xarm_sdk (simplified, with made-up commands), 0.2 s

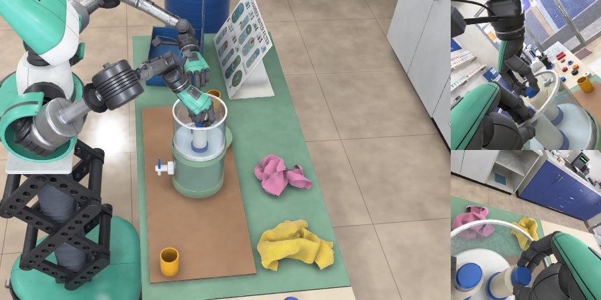R 458 -28 327, 1 1 -100, 87 -49 0, 22, tips 15 28 124, 24 65 125, 6 65 125, -11 43 56, -22 42 51. L 445 93 327, 8 -47 -88, -16 87 -47, 0, tips 15 -40 124, 24 -52 125, 6 -53 125, -10 -43 56, -22 -42 51. Base. Camera 347 -1291 1536, 11 68 -72, 99 -10 5
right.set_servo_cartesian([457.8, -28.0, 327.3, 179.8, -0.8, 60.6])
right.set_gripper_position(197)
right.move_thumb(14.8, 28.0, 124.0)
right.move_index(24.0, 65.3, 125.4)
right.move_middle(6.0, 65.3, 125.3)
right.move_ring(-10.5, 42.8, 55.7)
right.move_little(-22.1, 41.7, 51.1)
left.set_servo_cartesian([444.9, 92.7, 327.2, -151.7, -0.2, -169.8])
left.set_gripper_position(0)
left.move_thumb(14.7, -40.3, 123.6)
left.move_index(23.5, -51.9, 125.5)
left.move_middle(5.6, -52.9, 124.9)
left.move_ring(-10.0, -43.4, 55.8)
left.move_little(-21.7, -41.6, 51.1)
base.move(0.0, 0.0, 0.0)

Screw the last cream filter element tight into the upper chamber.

right.set_servo_cartesian([457.9, -26.9, 327.9, 179.8, -0.8, 68.1])
right.set_gripper_position(210)
right.move_thumb(14.7, 27.3, 123.9)
right.move_index(23.6, 66.0, 125.3)
right.move_middle(6.3, 66.0, 125.1)
right.move_ring(-10.7, 43.1, 55.3)
right.move_little(-21.5, 41.1, 51.8)
left.set_servo_cartesian([444.5, 91.3, 326.8, -151.3, -0.1, -169.9])
left.move_thumb(19.8, -75.6, 104.4)
left.move_index(18.1, -31.6, 115.0)
left.move_middle(4.4, -32.0, 111.1)
left.move_ring(-10.2, -43.7, 55.5)
left.move_little(-21.0, -40.7, 51.9)
base.move(0.2, 0.1, 0.0)
